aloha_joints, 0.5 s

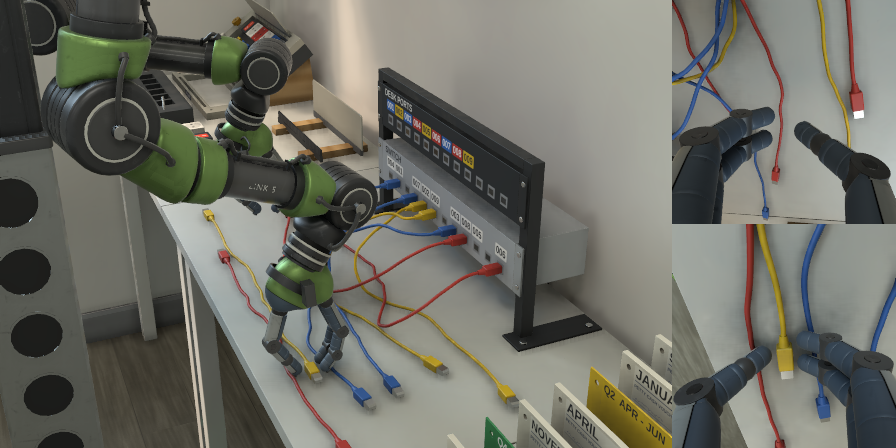R joints -12 -21 87 3 -105 14, 216 -202 818, 4 -10 -99, 100 1 4, 22, tips 0 -20 145, 12 19 146, -12 19 147. L joints -25 -23 106 -1 -109 4, 269 142 901, 23 -5 -97, -90 38 -23, 18, tips 0 18 146, 12 -17 147, -12 -17 147. Torso joints 834. Base. Camera -114 -1194 1527, 32 84 -43, 93 -37 -3
[-0.441, -0.402, 1.843, -0.016, -1.909, 0.061, 0.14, 0.000, 0.018, 0.146, 0.012, -0.017, 0.147, -0.012, -0.017, 0.147, -0.208, -0.361, 1.526, 0.050, -1.829, 0.237, 0.17, 0.000, -0.020, 0.145, 0.012, 0.019, 0.146, -0.012, 0.019, 0.147, 0.834, 0.000, 0.000, 0.000]

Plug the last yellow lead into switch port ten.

[-0.391, -0.518, 1.874, 0.158, -1.847, 0.358, 0.14, 0.000, 0.019, 0.145, 0.012, -0.017, 0.147, -0.012, -0.017, 0.147, -0.205, -0.361, 1.523, 0.049, -1.824, 0.234, 0.18, 0.000, -0.021, 0.146, 0.012, 0.019, 0.146, -0.012, 0.019, 0.147, 0.834, 0.000, 0.000, 0.000]
